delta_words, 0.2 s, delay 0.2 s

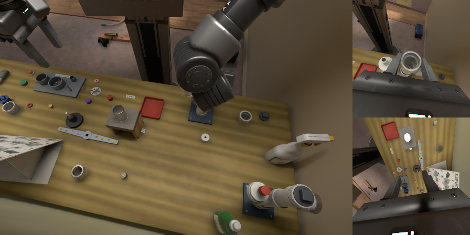R -308 321 338, 0 100 0, -21 0 -98, 55. L 105 449 386, 16 61 77, 98 -1 -19, 50. Base. Camera 723, -1 89 45, 100 1 0

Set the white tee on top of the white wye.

R right 0 L down 11 near 1 close 13 B500500500
